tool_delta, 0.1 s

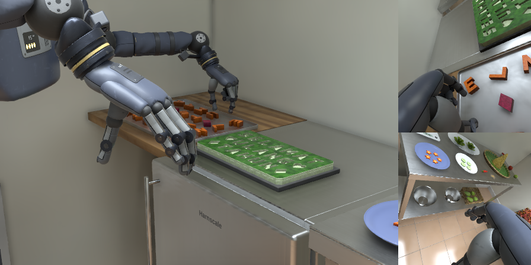R -76 259 713, 0 100 0, 98 0 -21, 96, tips 15 -12 123, 21 106 124, 4 106 125, -13 107 122, -28 104 102. L 67 459 1719, 0 100 -1, -81 0 59, 28, tips 15 -17 124, 16 -76 125, 6 -44 74, -10 -40 66, -21 -39 60. Base. Camera 510, 0 30 95, 100 2 0

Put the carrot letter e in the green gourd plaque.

R500500500 L500500500500500500501t500500500i500500500m500500501r501500500l500500500 B500500500
